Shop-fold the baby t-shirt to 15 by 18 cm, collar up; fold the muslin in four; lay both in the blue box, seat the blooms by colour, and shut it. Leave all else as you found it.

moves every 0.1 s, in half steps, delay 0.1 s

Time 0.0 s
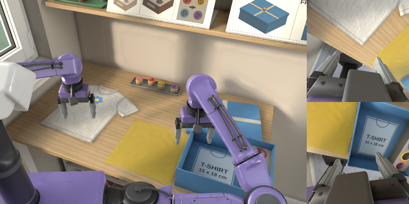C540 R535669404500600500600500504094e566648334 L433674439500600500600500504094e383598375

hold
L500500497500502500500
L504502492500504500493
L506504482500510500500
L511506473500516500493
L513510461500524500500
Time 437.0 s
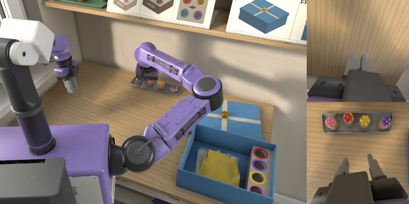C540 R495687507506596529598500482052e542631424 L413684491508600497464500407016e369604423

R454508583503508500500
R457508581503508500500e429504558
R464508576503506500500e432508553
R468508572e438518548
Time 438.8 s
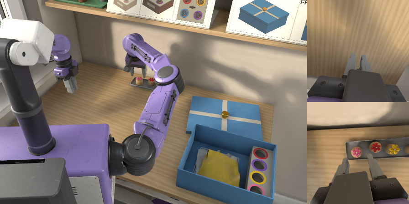C540 R484692535507595530597500477052e515636443 L413684491508600497464500407016e369604423

R500520513
R500526516
R498530517
R498532517500502500497
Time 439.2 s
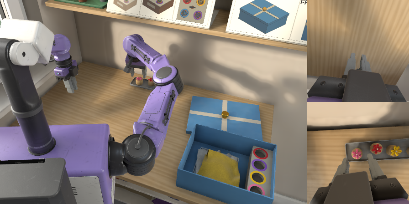C540 R484695537507595530597500477052e513638444 L413684491508600497464500407016e369604423

R499532514
R500530513
R502528512
R502526509
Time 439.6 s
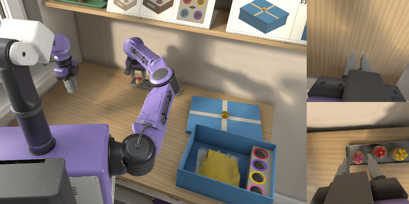C540 R484700539507595529597500476049e511640446 L413684491508600497464500407016e369604423

R503522507
R504516505
R501512502
R501506502
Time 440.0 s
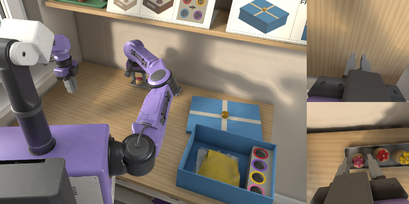C540 R484703540507595530597500476049e510642446 L413684491508600497464500407016e369604423

hold
hold
hold
R500500500500500500494
hold
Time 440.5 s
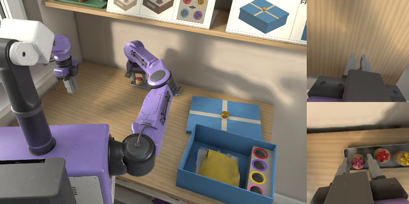C540 R484704541507595530597500476049e510642446 L413684491508600497464500407016e369604423

R500500500500500500494
hold
R499498498500500500494
hold
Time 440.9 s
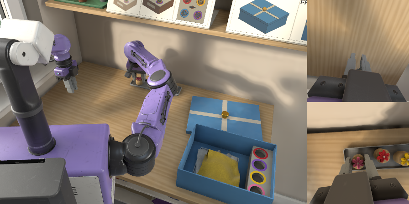C540 R484704541507595530597500476035e510642446 L413684491508600497464500407016e369604423

hold
R500500500
R500500500500500500494
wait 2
R500494500
R499488498
R499478498
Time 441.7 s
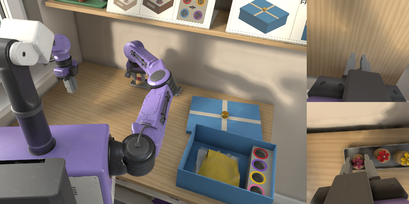C540 R484703540507595530597500476034e510642446 L413684491508600497464500407016e369604423

R499472496e509492492
R499466493
R500464490
R500464484500498500500
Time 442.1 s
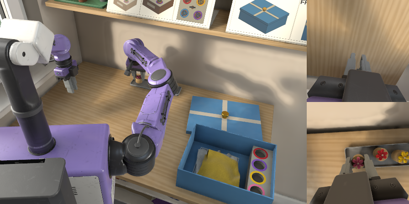C540 R484700540507595530597500476034e510641446 L413684491508600497464500407016e369604423

R503468475
R506470457500496500500
R509470441500494500500
R512470426500492500500e578468457
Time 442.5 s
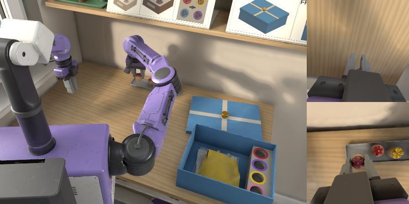C540 R484695536507595530597500477034e517636443 L413684491508600497464500407016e369604423

R514470416500490500500e583472450
R518472411498490501500e584478448
R521472408498490501500e581484444
R527472406497488500500
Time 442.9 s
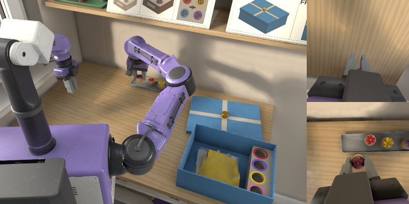C540 R486690524506595531598500482034e529632435 L413684491508600497464500407016e369604423

R534472403497488500500
R542472399497486500500
R548472394500486500500
R554472392500486500500
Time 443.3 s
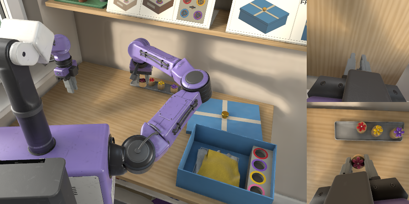C540 R491686510504595531599500488034e541631424 L413684491508600497463500407016e369604423

R560470392500486500500e581526406
R562470396497486500500e575536405
R565468399497486500500
R573466400497488500500
